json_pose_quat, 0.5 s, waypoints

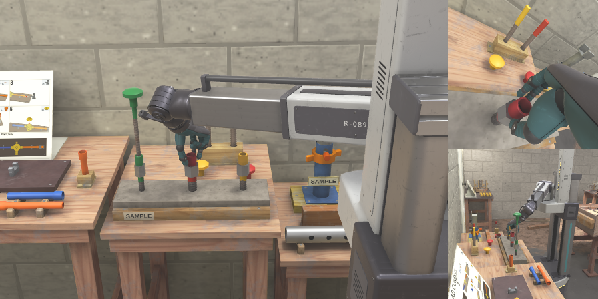R 494 551 916, 0 -2 -100, 84 -55 1, 37, tips 14 21 122, 24 73 123, 6 73 123, -8 28 69, -17 30 59. Base. Camera -830 449 1566, 90 1 -43, 0 -100 -2
{"arm": {"position": [0.494, 0.551, 0.916], "rotation": [0.007, 0.879, 0.477, -0.003], "gripper": 0.037, "thumb": [0.014, 0.021, 0.122], "index": [0.024, 0.073, 0.123], "middle": [0.006, 0.073, 0.123], "ring": [-0.008, 0.028, 0.069], "little": [-0.017, 0.030, 0.059]}, "base": [0.000, 0.000, 0.000]}

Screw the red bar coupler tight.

{"arm": {"position": [0.494, 0.551, 0.915], "rotation": [0.004, 0.846, 0.534, -0.002], "gripper": 0.038, "thumb": [0.015, 0.022, 0.122], "index": [0.024, 0.074, 0.123], "middle": [0.006, 0.075, 0.123], "ring": [-0.008, 0.032, 0.078], "little": [-0.017, 0.032, 0.071]}}
